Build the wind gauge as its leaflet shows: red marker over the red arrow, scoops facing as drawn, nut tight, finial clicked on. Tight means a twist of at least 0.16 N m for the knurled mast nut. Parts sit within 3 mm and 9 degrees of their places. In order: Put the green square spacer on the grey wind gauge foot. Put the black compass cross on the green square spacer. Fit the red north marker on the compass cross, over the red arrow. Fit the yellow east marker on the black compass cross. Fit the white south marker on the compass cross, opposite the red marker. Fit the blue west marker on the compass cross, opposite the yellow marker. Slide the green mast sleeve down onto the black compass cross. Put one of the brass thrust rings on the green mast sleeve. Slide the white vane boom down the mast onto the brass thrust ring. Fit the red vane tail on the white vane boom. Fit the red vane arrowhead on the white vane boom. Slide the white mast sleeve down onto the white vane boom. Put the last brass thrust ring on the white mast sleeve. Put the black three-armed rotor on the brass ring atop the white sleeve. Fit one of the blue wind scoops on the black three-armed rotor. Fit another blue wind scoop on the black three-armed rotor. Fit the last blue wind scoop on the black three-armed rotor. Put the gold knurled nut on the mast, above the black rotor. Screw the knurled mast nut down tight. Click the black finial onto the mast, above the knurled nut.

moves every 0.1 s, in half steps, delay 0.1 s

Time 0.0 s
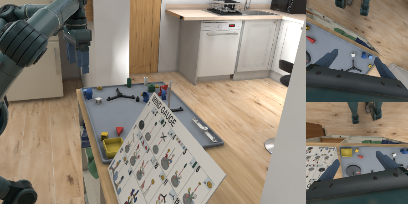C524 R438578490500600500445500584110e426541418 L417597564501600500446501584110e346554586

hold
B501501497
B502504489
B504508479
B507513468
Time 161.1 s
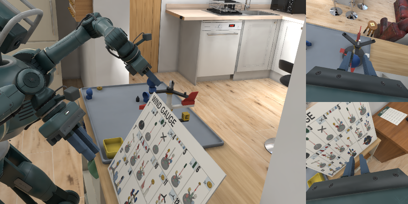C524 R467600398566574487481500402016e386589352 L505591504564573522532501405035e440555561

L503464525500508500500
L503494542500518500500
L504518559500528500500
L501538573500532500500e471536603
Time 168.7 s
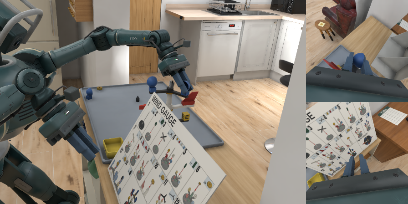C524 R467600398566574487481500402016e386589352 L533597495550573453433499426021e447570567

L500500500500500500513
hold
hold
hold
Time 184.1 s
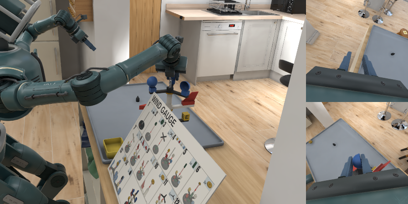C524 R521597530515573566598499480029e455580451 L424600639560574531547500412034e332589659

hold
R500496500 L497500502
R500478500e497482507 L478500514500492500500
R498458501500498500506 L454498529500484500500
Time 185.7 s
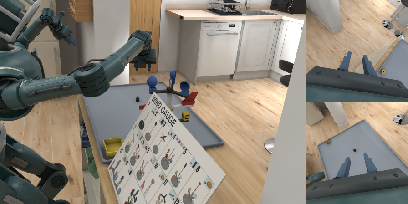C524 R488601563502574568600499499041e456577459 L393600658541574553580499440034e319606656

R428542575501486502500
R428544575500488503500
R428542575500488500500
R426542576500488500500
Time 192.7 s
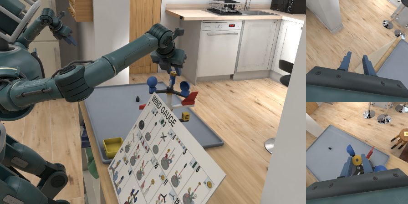C524 R521587515530574561590500455027e447573440 L393600658541574553580499440034e319606656

R489504485
R493508490
R495510494
R498512497
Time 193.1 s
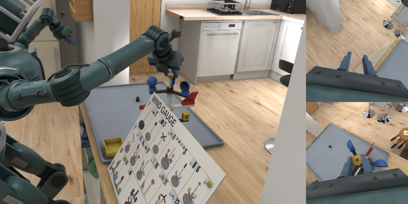C524 R518588511530574561589500455027e445574436 L393600658541574553580499440034e319606656

R500516500
R500522500
R500526500
R500524500
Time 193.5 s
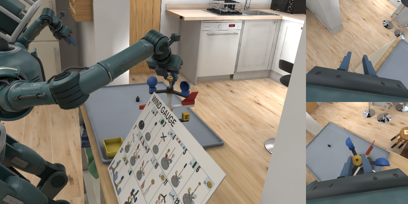C524 R518592511530574560589500455027e445576434 L393600658541574553580499440034e319606656

R500518500
R500510500
hold
hold
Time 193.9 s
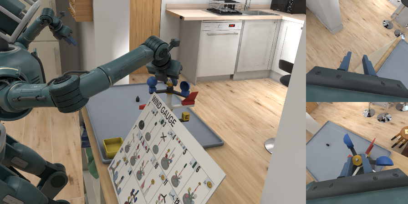C524 R518595511530574561590500455027e445577433 L393600658541574553580499440034e319606656

R500502500500500500514
hold
hold
hold
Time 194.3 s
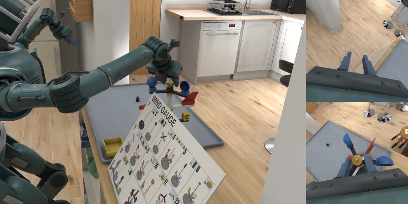C524 R518596511530574561589500455041e445577433 L393600658541574553580499440034e319606656

R499500498490486503500
R499502498471460511500
R497504500458440513500
R497506500451430508500
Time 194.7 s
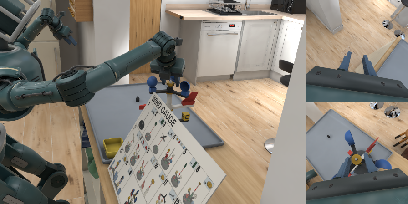C524 R518596510515583554596500474041e448575440 L393599658541574553580499440034e319606656

R495504496447426502500
R495504496442422495500
R496502495446422487500
R499502496458420483500
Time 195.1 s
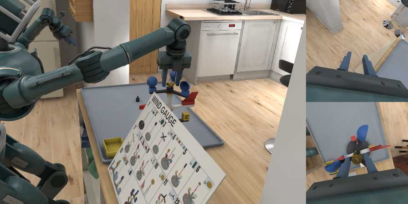C524 R517597510495598519595499530041e455570469 L393600658541574553580499440034e319606656

R502500496474420484500
R502500499486418491500
R502500499495420496500
R500500500500420500500
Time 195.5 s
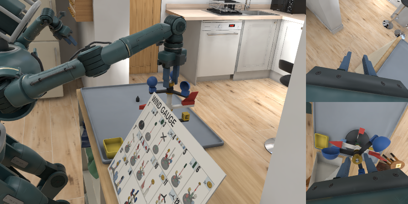C524 R517597509500600500561500579041e454568477 L393600658541574553580499440034e319606656

R500500500501420502500
R501500502500420500500
R501502502500422500500
R500502500500428500500
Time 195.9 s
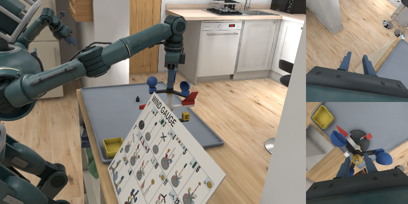C524 R517597509500600500505500600041e454568478 L393600658541574553580499440034e319606656

R500500500500442500500
R500500500500470500500
R500500500
hold
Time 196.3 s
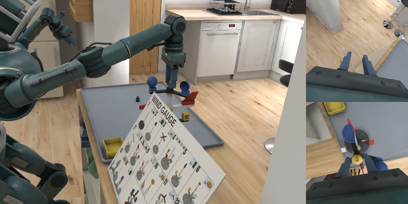C524 R517598509500600500472500596041e454568477 L393600658541574553580499440034e319606656

hold
R500500500500500500483
hold
hold
hold
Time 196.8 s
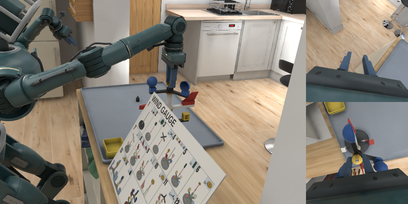C524 R517598509500600500471500596027e454569478 L393600658541574553580499440034e319606656

R500500500500516500500
R500500500500550500500e497492500
R500500500500582500500
R500500500500602500500
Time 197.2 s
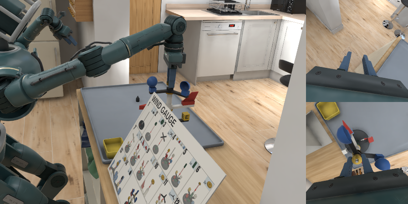C524 R517598509500600500496500600027e454568478 L393599658541574553580499440034e319606656

R500500500500610500500
R500500500499612498500
R500500500497612500500
R500500500498612501500
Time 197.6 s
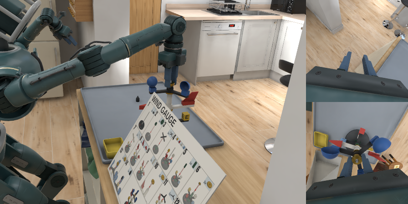C524 R517598509500600500571500570027e454567477 L393600658541574553580499440034e319606656

R500500500500612500500
R500500500500614500500
R500500500500614500500
R501500502499614498500
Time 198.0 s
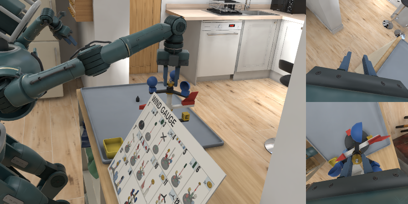C524 R517598509499600501600501492027e454567477 L393600658541574553580499440034e319606656

R503500500497612500500
R503500500499612498500
R503500500499614498500e496490501
R503500500499614498500
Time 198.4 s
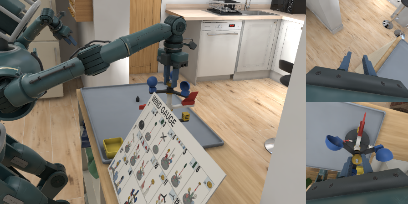C524 R517598509499600500560501420027e454567477 L393600658541574553580499440034e319606656

R503500500499614498500
R503500500499614498500
R502500499499614498500
R502500499499614498500
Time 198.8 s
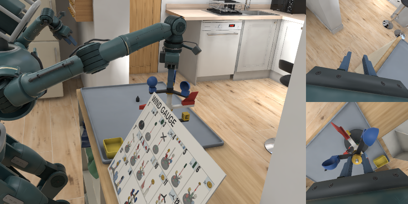C524 R517598509499600501479501402027e453565478 L393600658541574553580499440034e319606656

R502500499497614500500
R502500499497614500500
R502500499497614500500
R502500499500614500500
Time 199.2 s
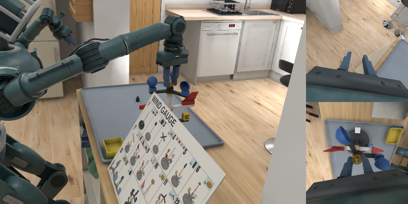C524 R517598510500600500413500451027e453565477 L393600658541574553580499440034e319606656

R502500499500614500500
R502500499498614501500
R502500499497608500500
R500500497499600498500
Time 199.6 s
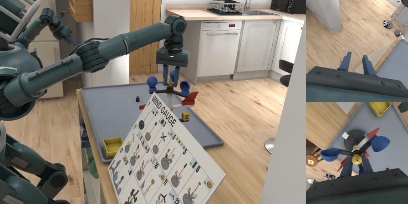C524 R517598510499600500406499534027e453565478 L393600658541574553580499440034e319606656

R500500497500580500510e495492504
R500500497500542500500
hold
R500500500500502500500
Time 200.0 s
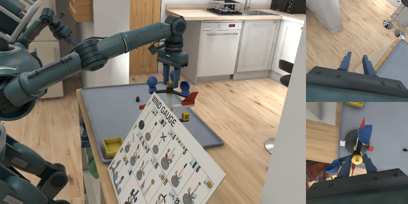C524 R517598509500600501431499573037e452563479 L393600658541574553580499440034e319606656

R500500500500486500500
R500502500500450500500
R500502500500418500500
R500500500500400500500
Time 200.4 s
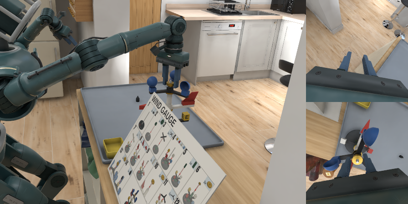C524 R517598509500600501416499553037e452563478 L393600658541574553580499440034e319606656

R500498500500392500500
R500500500500388500500
R500500500500386500500
R500500500500388500500
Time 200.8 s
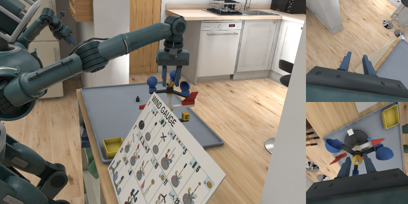C524 R517598509500600500403500476037e452564478 L393600658541574553580499440034e319606656

R501500502500386500500
R501502502501386502500
R500500500500388500500
R500498500500388500500
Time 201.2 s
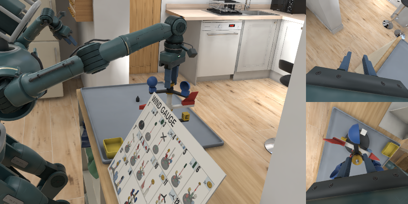C524 R517598509499600500455500411037e453566478 L393600658541574553580499440034e319606656

R500498500500388500500
R500502503501388502500
R500502500501388502500
R500500500502388499500
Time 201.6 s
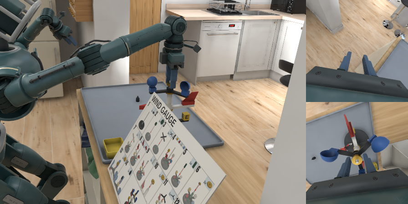C524 R517598509499600500537500407037e453566478 L393600658541574553580499440034e319606656

R500500500502388499500
R500498500500386500500
R500500500500388500500
R500500500501390502500
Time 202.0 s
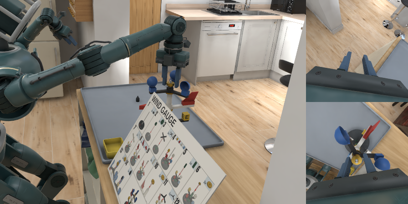C524 R517598509500600500594500467037e454567477 L393600658541574553580499440034e319606656

R500500497501388502500
R500500500500388500500e497496500
R500500500500388500500
R500500500500388500500
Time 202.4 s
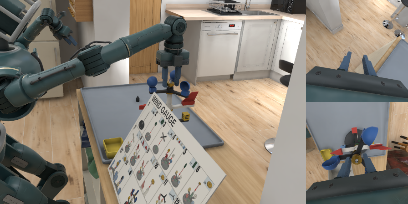C524 R517598509500600500587500549037e454567477 L393600658541574553580499440034e319606656

R500500500501388502500
R500500500500388500500
R500500500500390500500
R500500500500400500500
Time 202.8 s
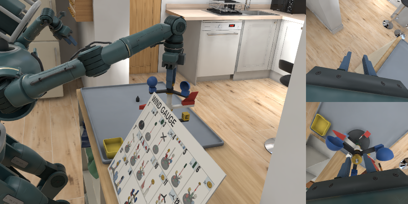C524 R517598509500600500521500598037e454568477 L393600658541574553580499440034e319606656

R500500500501422502500
R500500500500458500500
hold
R500500500500500500500
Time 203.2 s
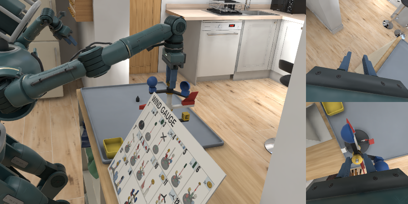C524 R517598509500600500475500597037e454568477 L393600658541574553580499440034e319606656

hold
hold
R500500500500500500487
hold
hold
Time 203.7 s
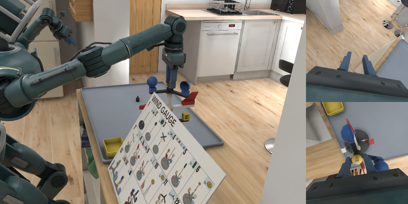C524 R517598509500600500475500597037e454568477 L393600658541574553580499440034e319606656

hold
R500500500500514500500
R500500500500550500500
R500500500500582500500
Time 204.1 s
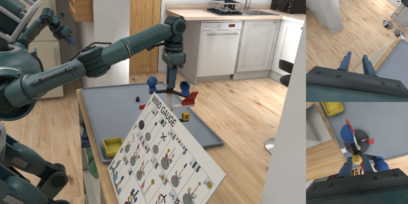C524 R517598509500600500479500598029e454568477 L393600658541574553580499440034e319606656

R500500500500600500500
R500500500500608500500
R500500500499612498500
R500500500499612498500
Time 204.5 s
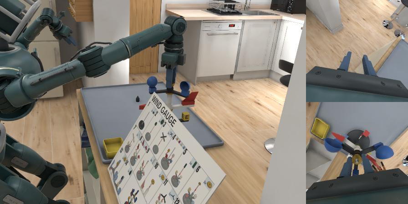C524 R517598509499600501548500588029e454568477 L393600658541574553580499440034e319606656

R500500500500612500500e497492502
R500500500500614500500
R500500500500614500500
R500500500500612500500
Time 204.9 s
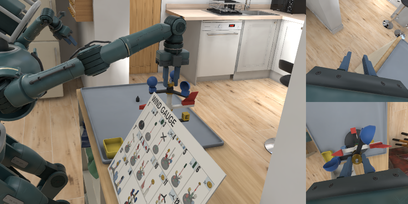C524 R517598509500600501594500533029e454567477 L393600658541574553580499440034e319606656

R501500502498612501500
R501500502498614501500
R503500500499612498500
R502500499499612498500
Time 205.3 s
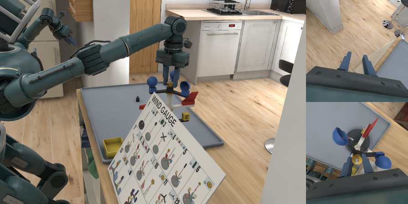C524 R517598509499600500581501441029e454567478 L393600658541574553580499440034e319606656

R502500499499612498500
R502500499499612498500
R502500499499614498500
R502500499500614500500
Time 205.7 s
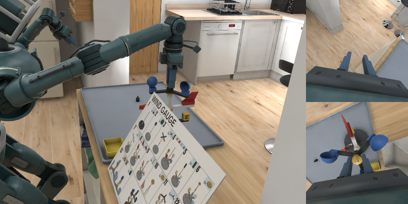C524 R517598509500600501510501400028e453566477 L393600658541574553580499440034e319606656

R500500500498612501500e495494504
R500500500498612501500
R500500500497610500500
R500500500497612500500
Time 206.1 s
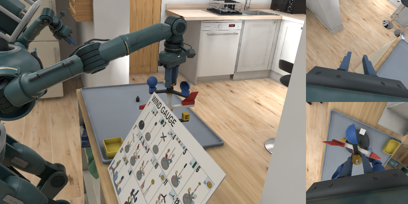C524 R517598509499600501431500427027e453565478 L393599658541574553580499440034e319606656

R500500500500612500500
R501502502500612500500
R501502502500612500500
R501502502499610498500
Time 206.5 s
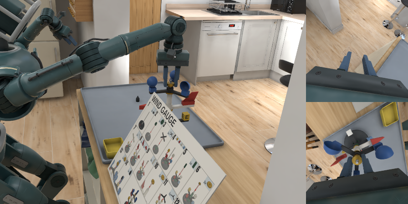C524 R517598509499600500400499503027e453565478 L393600658541574553580499440034e319606656

R501502502500600500500
R503502500500578500510
R503500500500542500500
hold
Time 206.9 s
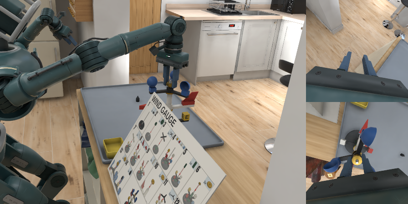C524 R517598509499600501424499564027e452564477 L393600658541574553580499440034e319606656

hold
R498500501500484500500
R500502500500450500500
R500502500500420500500e500498503
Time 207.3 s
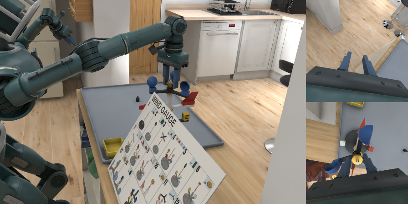C524 R517598509500600501428499569037e452564478 L393600658541574553580499440034e319606656

R500500500500400500500
R500498500500390500500
R500500500500388500500
R500500500500388500500
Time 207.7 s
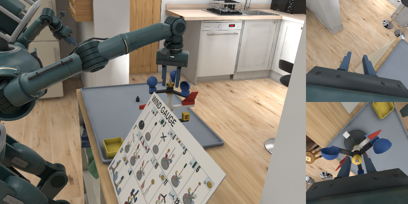C524 R517598509499600500400499506037e452564478 L393600658541574553580499440034e319606656

R500500500500386500500
R500500500501388502500
R500500500501388502500
R500500500500388500500
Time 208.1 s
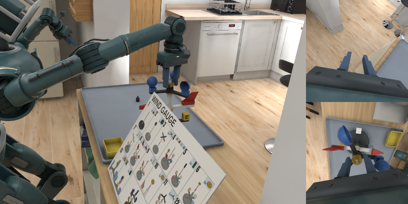C524 R517598509499600500429500429037e453565478 L393600658541574553580499440034e319606656

R500500500502388499500
R500500500502386499500
R500500500500386500500
R500500500500388500500
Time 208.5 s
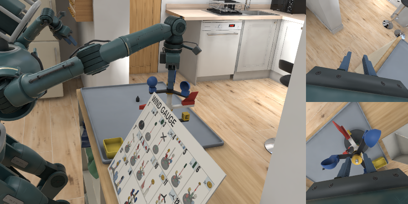C524 R517598509500600501496501400037e453566477 L393600658541574553580499440034e319606656

R501500502501388502500
R502500499501388502500
R500500500500388500500
R500500500500388500500
